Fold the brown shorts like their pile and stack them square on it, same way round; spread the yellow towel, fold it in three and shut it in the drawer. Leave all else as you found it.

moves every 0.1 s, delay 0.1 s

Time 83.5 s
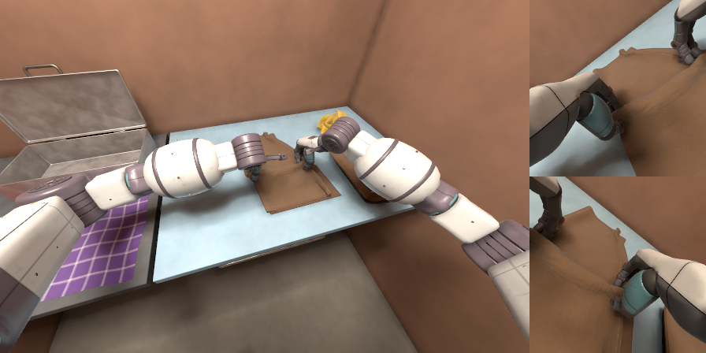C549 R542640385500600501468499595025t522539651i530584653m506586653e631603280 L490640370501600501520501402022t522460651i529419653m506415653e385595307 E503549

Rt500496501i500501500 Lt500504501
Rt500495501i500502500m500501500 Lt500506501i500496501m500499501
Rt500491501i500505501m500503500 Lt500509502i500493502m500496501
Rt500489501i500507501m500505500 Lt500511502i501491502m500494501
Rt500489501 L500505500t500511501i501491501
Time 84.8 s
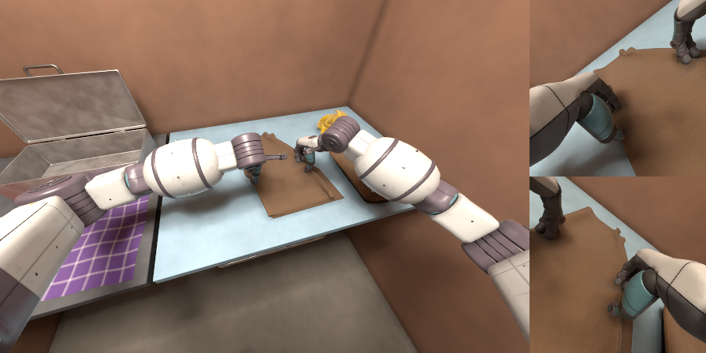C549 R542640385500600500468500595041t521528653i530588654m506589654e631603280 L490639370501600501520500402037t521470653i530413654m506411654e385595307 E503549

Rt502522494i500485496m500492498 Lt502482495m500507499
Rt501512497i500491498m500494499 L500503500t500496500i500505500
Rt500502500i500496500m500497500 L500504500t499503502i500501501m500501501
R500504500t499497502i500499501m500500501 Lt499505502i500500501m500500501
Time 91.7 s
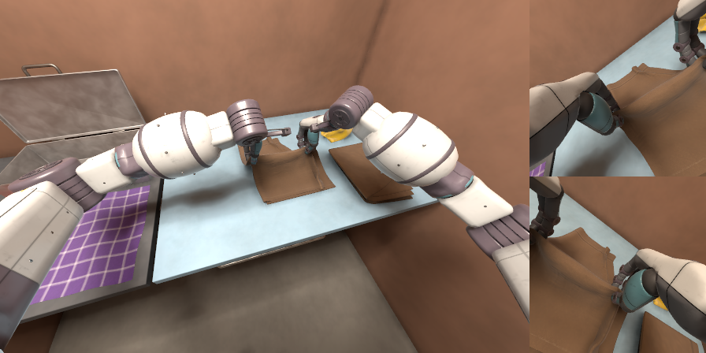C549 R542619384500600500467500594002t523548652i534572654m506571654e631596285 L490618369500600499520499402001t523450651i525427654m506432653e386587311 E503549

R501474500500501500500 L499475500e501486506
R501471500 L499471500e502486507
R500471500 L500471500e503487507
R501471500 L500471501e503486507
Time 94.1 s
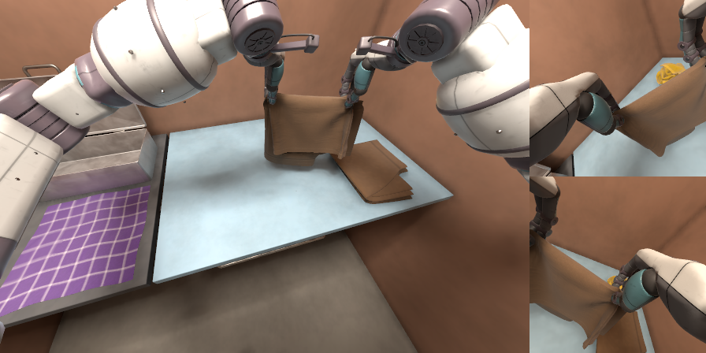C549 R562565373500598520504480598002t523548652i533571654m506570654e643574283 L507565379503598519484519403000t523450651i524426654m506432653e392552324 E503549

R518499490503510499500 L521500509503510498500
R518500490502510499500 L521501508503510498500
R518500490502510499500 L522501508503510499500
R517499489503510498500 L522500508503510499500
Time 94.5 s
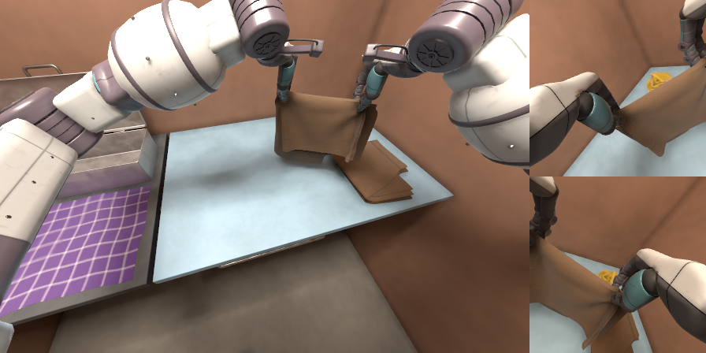C549 R569565369504597523518476595002t522548652i533571654m506570654e647574277 L516565382507597523471524407000t524449651i524426654m506432653e396556325 E503549

R517500489503510498500 L523501508503510498500
R517501490502509499500 L523501508503510498500
R516501491502509499500e508496490 L522501507503509498500
R514500492502508499500 L520501507503508499500
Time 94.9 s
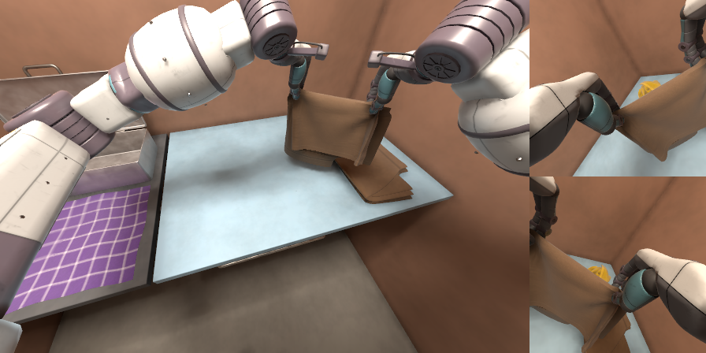C549 R577565365509596526531472591002t522548652i533571654m506571654e650574273 L526565385512596525458527413000t524449651i524426654m506432653e400558327 E503549

R510499493502506499500 L515501505502506499500
R507499496501504499500 L510500503502504499500
R504499498 L505500502501502499500
R501499499500501500500
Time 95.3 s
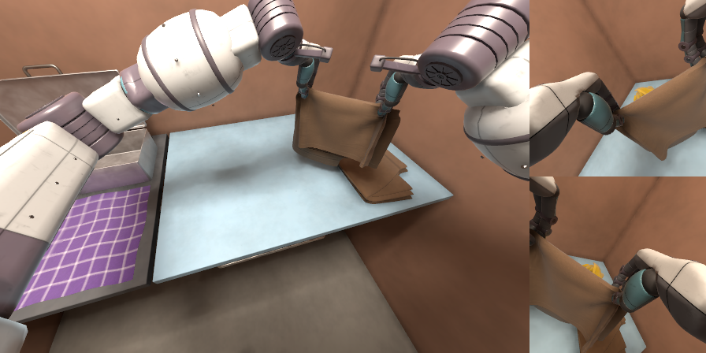C549 R581565363512595528538469588002t522548652i533571654m506571654e652573270 L532565387515595526452530418000t524449651i524426654m506432653e404559328 E503549

hold
hold
hold
hold
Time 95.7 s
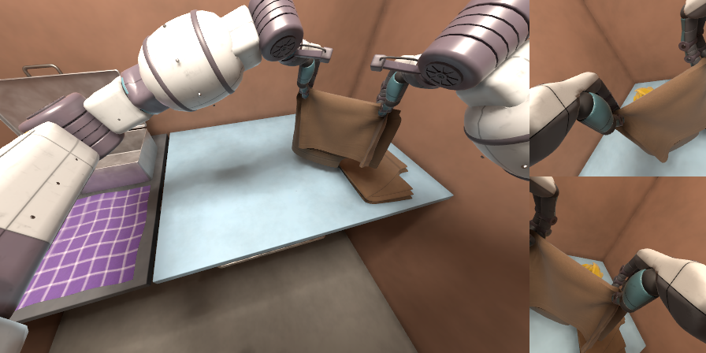C549 R581565363512595528538470587002t522548652i533571654m506571654e652573271 L532565387515595526452530418000t524449651i524426654m506432653e404559328 E503549

hold
hold
hold
hold
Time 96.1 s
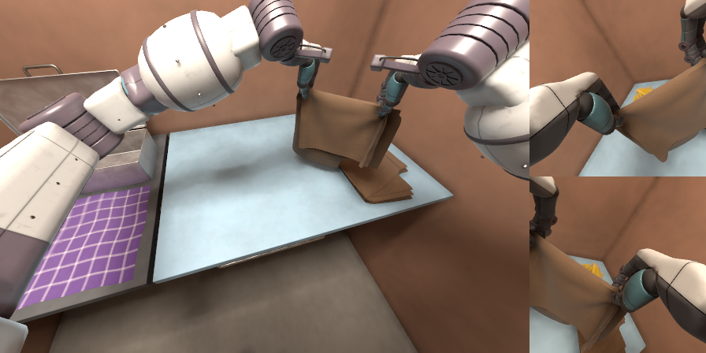C549 R581565363512595528538470587002t522548652i533571654m506571654e652573271 L532565387515595526452530418000t524449651i524426654m506432653e404559328 E503549

hold
hold
hold
hold
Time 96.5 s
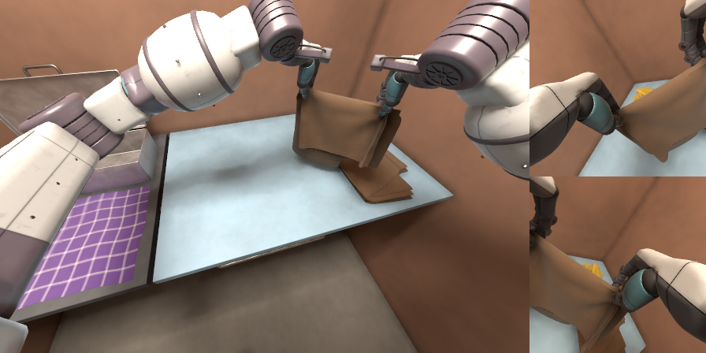C549 R581565363512595528538470587002t522548652i533571654m506571654e652573271 L532565387515595526452530418000t524449651i524426654m506432653e404559328 E503549

hold
hold
hold
hold
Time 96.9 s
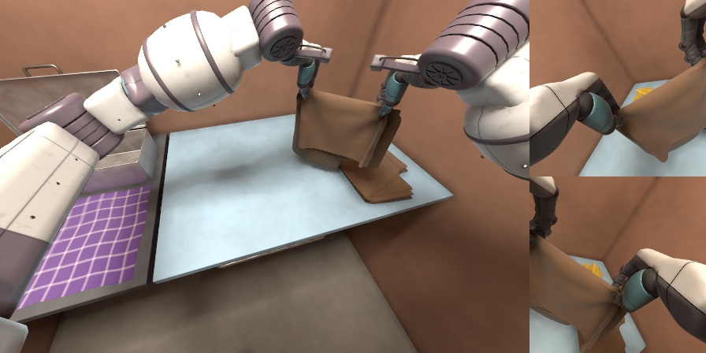C549 R581565363512595528538470587002t522548652i533571654m506571654e652573271 L532565387515595526452530418000t524449651i524426654m506432653e404559328 E503549

hold
hold
hold
hold
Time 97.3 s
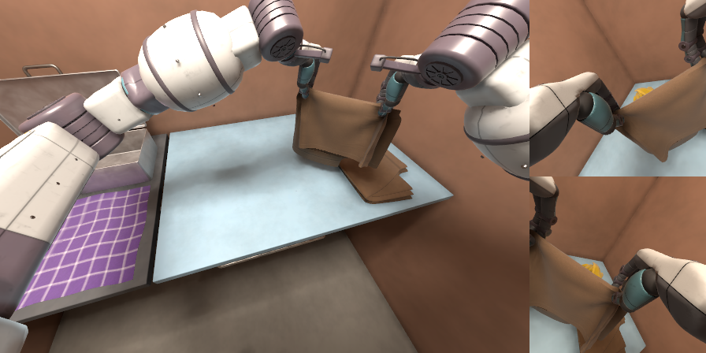C549 R581565363512595528538470587002t522548652i533571654m506571654e652573271 L532565387515595526452530418000t524449651i524426654m506432653e404559328 E503549

hold
hold
hold
hold
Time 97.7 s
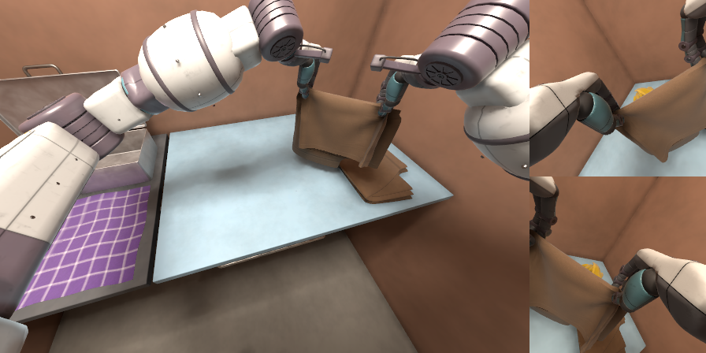C549 R581565363512595528538470587002t522548652i533571654m506571654e652573271 L532565387515595526452530418000t524449651i524426654m506432653e404559328 E503549

hold
hold
hold
hold
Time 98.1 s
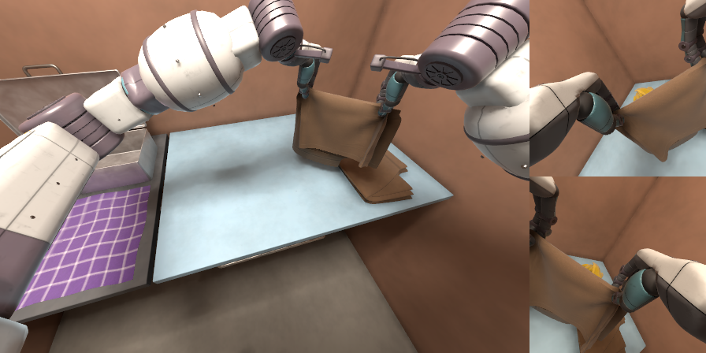C549 R581565363512595528538470587002t522548652i533571654m506571654e652573271 L532565387515595526452530418000t524449651i524426654m506432653e404559328 E503549

hold
hold
hold
hold
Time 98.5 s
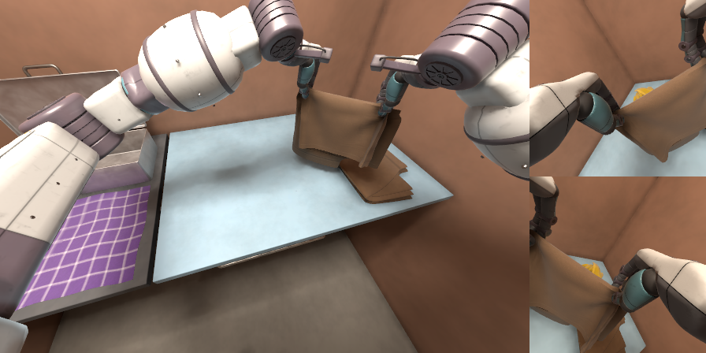C549 R581565363512595528538470587002t522548652i533571654m506571654e652573271 L532565387515595526452530418000t524449651i524426654m506432653e404559328 E503549

hold
hold
hold
R500500500 L499500500
R499500501 L498500500 B500500499
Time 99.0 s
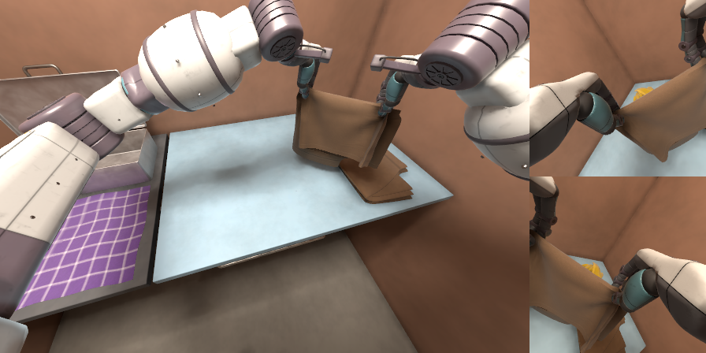C549 R581565363512595528538470587002t522548652i533571654m506571654e652573271 L532565387515595526452530418000t524449651i524426654m506432653e404559328 E503549

R498500502500499500500 L497499501 B500501498
R497499502 L496499502500499500500e496497499 B499501496
R496499503500499500500 L494499502e495497499 B499502495
R495499503500499500500 L493499501500499500500e494499498 B499502494
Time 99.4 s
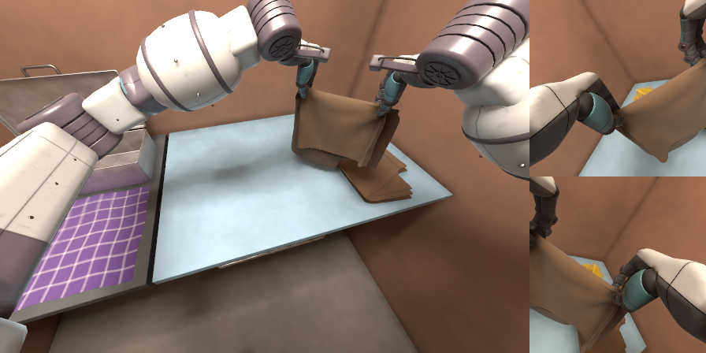C549 R580565363512595528537470588002t522548652i533571654m506571654e652573271 L531565388515595526452530417000t524449651i524426654m506432653e403559328 E503549

R493500504500499500500 L492500502500498500500e495500498 B499502493
R492499506500498500500 L490500504e493499497 B499502491
R492500507500498500500 L490501504500498500500 B498503490
R491500507500498500500 L489499503500498500500 B498503489
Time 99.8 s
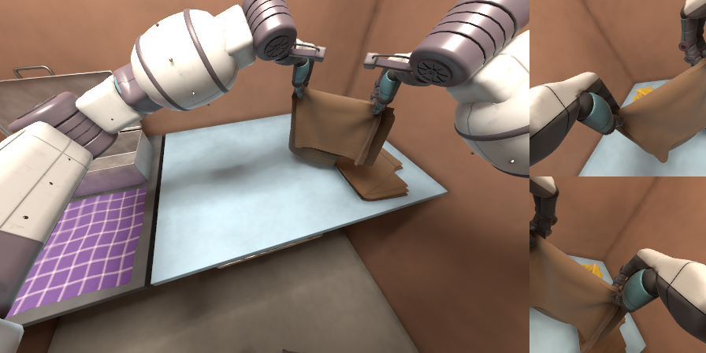C549 R577565366511595528536470588002t522548652i533571654m506571654e650574274 L528565389514595526454530416000t524449651i524426654m506432653e401559327 E503549

R489500507500498500500 L487499503500497500500 B498503488
R488499508501497500500 L485499504501497500500 B498504487
R488499509501497500500 L485500504501497500500 B498504486
R486499509500497500500 L483499504500497500500 B498504485
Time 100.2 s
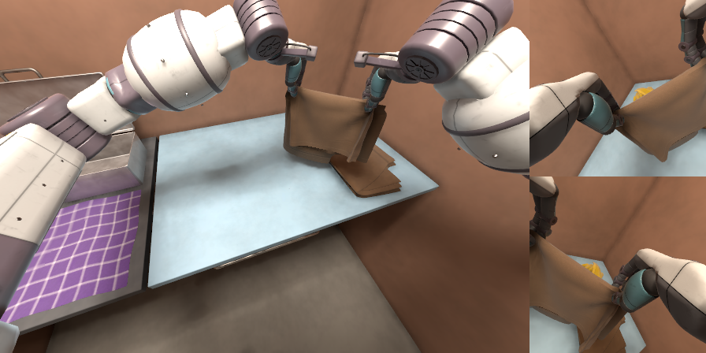C549 R573565369510595528533470590002t522548652i533571654m506571654e647575278 L523565391513595527457530415000t524449651i524426654m506432653e397559326 E503549

R485499510500497500500 L482499505500497500500 B498505484
R484500510500496500500 L481499505500497500500 B498505483
R483500510500496500500e492500511 L480500504500496500500e487497494 B497505482
R482500511500496500500 L480499504500496500500 B497505481
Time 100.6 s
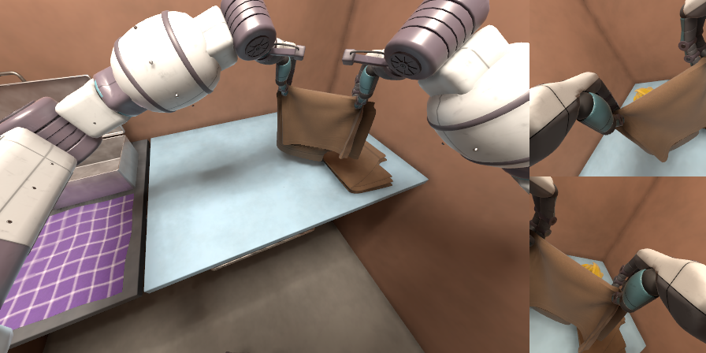C549 R567565373509595529528470591002t522548652i533571654m506571654e643576283 L516565393512595528461530413000t524449651i524426654m506432653e393560323 E503549

R482499511501496500500 L480499503500496500500 B497506480
R481499511501496500500 L478499504500496500500 B497506480
R480500511500496500500 L476500505500495500500 B497506479
R478500512500495500500 L475500504500495500500 B497506478
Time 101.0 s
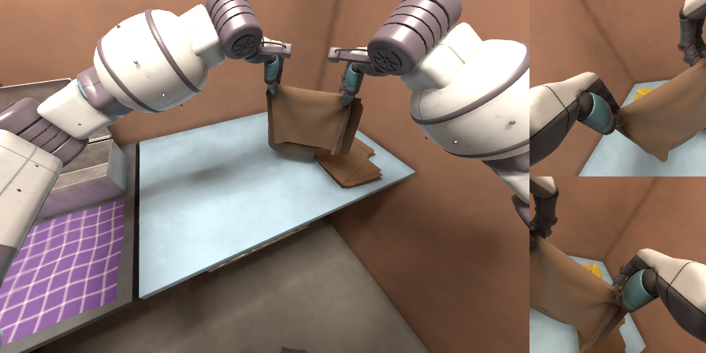C549 R559565378507595530523470592002t522548652i533571654m506571654e638576289 L507565394511595528466530411000t524449651i524426654m506432653e387559320 E503549

R478499512500495500500 L475500503500495500500 B497507477
R478499511500496500500e487499513 L475500503500496500500e484497490 B496507477
R476499511501496500500 L474499502500496500500e482496489 B496507476
R475499511501495500500 L473498501500495500500 B496507476
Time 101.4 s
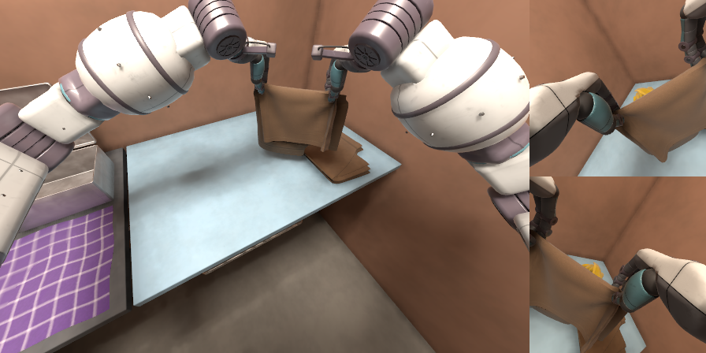C549 R550565383506595529517470594002t522548652i533571654m506571654e632576295 L497566396509595529472530409000t524449651i524426654m506432653e381559316 E503549

R475500510500495500500 L473500501500494501500 B497507476
R475499511500495500500 L473499502500495501500 B497507475
R474500511500494500500 L472500502500495500500 B496507474
R474500510500494500500e486499511 L472500501500495500500 B496508474
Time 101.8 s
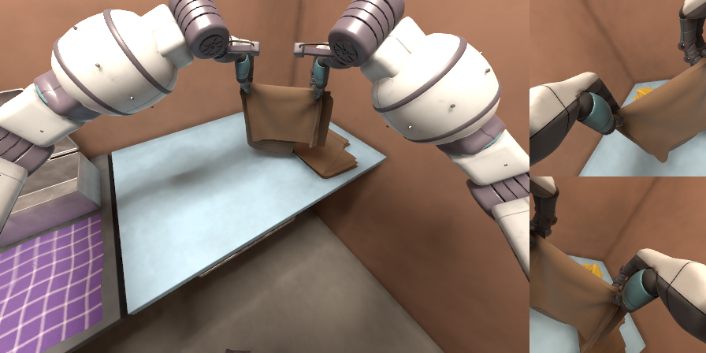C549 R539565388504595530510470595002t522548652i533571654m506571654e625577301 L485565397506595530479530407000t524449651i524426654m506432653e375558312 E503549

R473499508501495500500e485497512 L471499499500495500500 B496508475
R473498508501495500500 L471498498500495500500 B496508474
R472501508500495500500 L471501498500494500500e483497486 B496507474
R473499508500495501500 L472499498501494500500 B496507474
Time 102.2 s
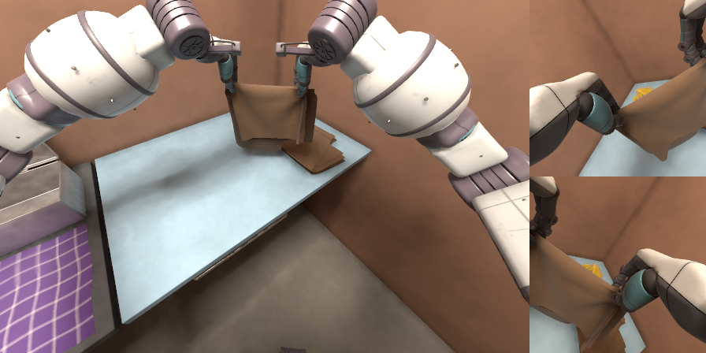C549 R528565392502595530503470595002t522548652i533571654m506571654e618576307 L473565397505595530486530406000t524449651i524426654m506432653e368559307 E503549

R473499508500495501500 L472499498500495500500 B496507474
R473499507501495500500 L472500497500495500500 B496508474
R472499506501495500500 L472499496500495500500 B497508474
R472500505500494500500 L471500496500495500500 B497508474
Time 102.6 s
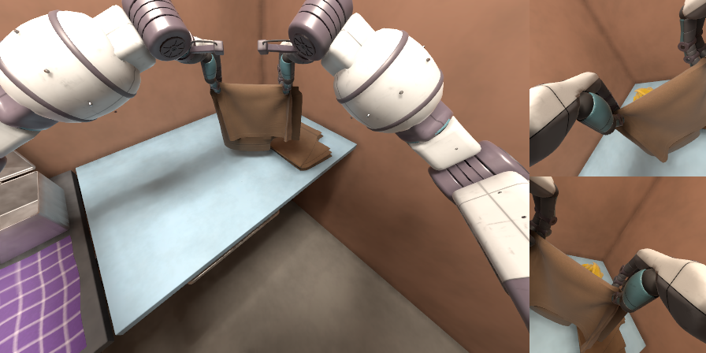C549 R516565395499595530496470595002t522548652i533571654m506571654e610576312 L461565396502595530493531405000t524449651i524426654m506432653e361558301 E503549

R472500505500494500500e485498509 L472500496500495500500e485495484 B496507475
R474500505500495500500e485497508 L473500496500495501500 B496507475
R474499503501495500500e484498508 L474498494500495501500 B496507475
R474498503501495501500e484499508 L475499493500495500500 B496507475
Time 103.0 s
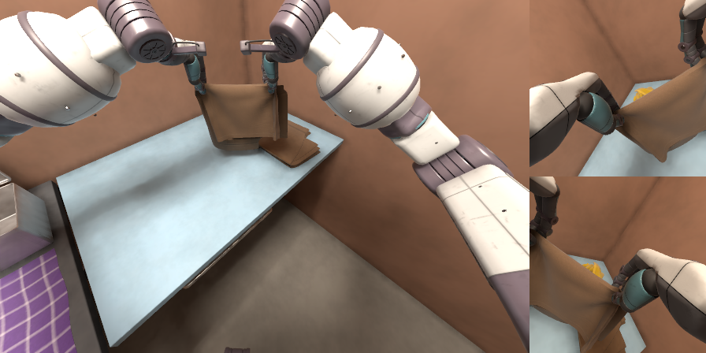C549 R503565398497595530487470595002t522548652i533571654m506571654e601575315 L448565394499595531501531405000t524449651i524426654m506432653e354556293 E503549

R474501503500495501500e484500507 L474501494500495500500 B496507477
R475499503500496500500e484498507 L475499494500495500500 B497507477
R475498502500496500500e484498507 L476499494500495500500 B497507477
R476500502500496500500e485500506 L477501493500496500500 B497506478
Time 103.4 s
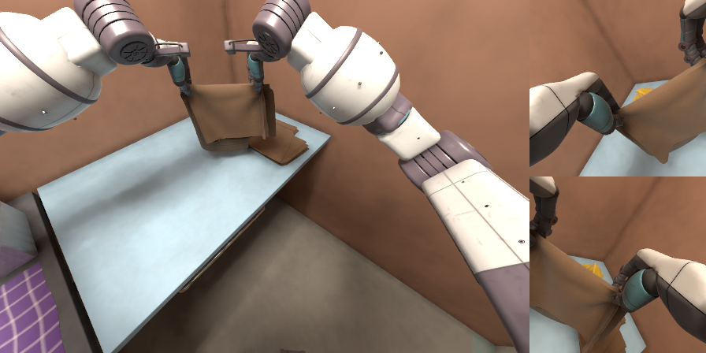C549 R492565399495595530481470593002t522548652i533571654m506571654e594575319 L438565392498595531508531405000t524449651i524426654m506432653e349555287 E503549

R477500501500496500500e486500505 L478499493500496500500 B497506479
R478498500501496500500e487499505 L479498493500496500500 B497506480
R479500500501496500500e487500505 L480500493500496500500 B497506480
R479500501500496500500e488500504 L480500493500496500500 B497505481
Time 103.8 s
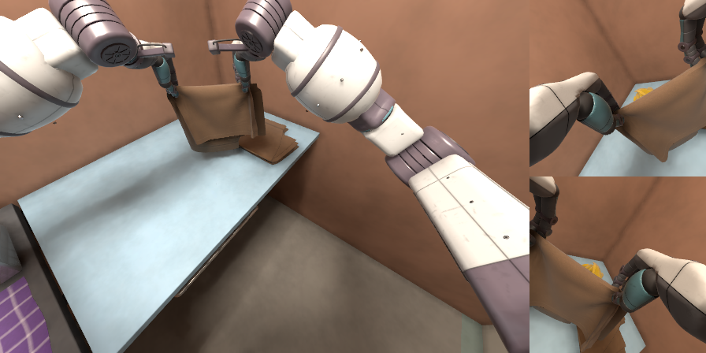C549 R483565400493595529476470592002t522548652i533571654m506571654e589574322 L430565389496595530513531406000t524449651i524426654m506432653e345554281 E503549

R480499500500496500500e488499504 L482499493500496500500 B497505482
R482498499500496500500e489499503 L483499493500496500500 B498505483
R483500499500497500500e490500503 L484500493500497500500 B498505484
R483499499500497501500e490499503 L484499494500497501500 B498504485
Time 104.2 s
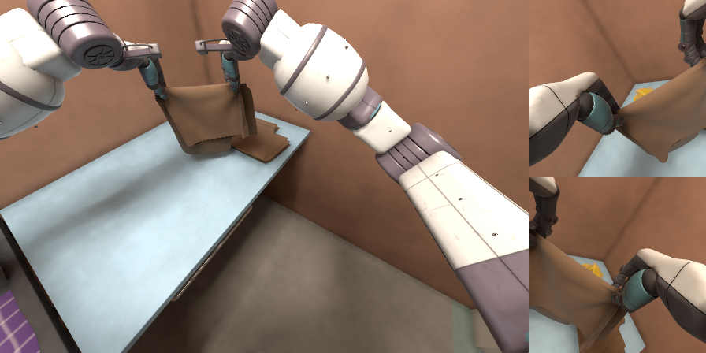C549 R475565400492595529471470591002t522548652i533571654m506571654e583574323 L422565386495595530518531406000t524449651i524426654m506432653e342553275 E503549

R484501499500497500500 L485501494499497501500 B498504486
R486499499 L487499494500497500500 B498504487
R488499499500498500500 L489499494 B498504488
R488500499500498501500 L489499494500498500500 B498503489
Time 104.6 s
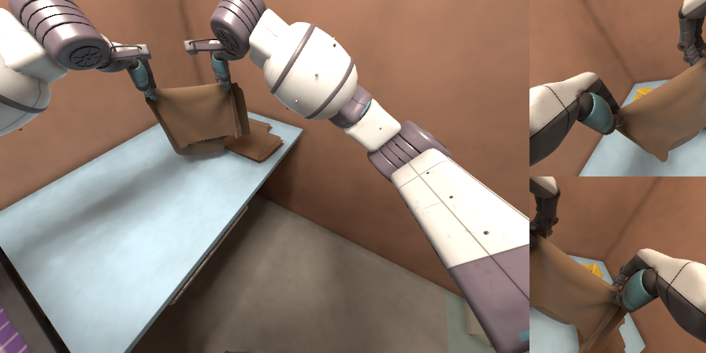C549 R468565399490595529468470590002t522548652i533571654m506571654e579573325 L416565384493595530522530407000t524449651i524426654m506432653e339552270 E503549

R489499499501498500500 L490499495500498500500 B498503490
R492500499500498500500 L492499496500498500500 B499502491
R493500499500498500500 L493500497500498500500 B499502492
R494500499 L494500497 B499502494
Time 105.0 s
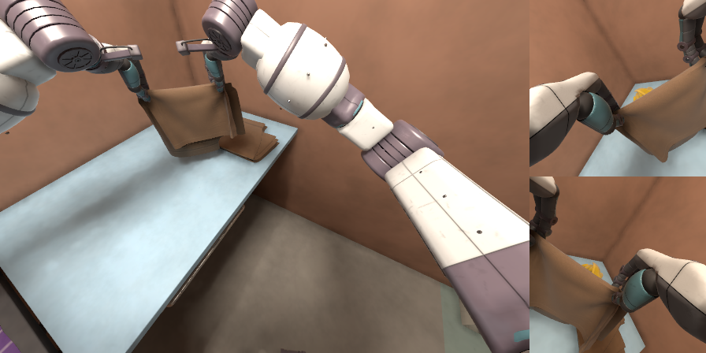C549 R464565399489595528465470589002t522548652i533571654m506571654e576573326 L411565382492595529524530408000t524449651i524426654m506432653e338552267 E503549

R495500499 L495500498500499500500 B499502495
R496499499500499500500 L496499498 B499501496
R497499500 L498499498
hold
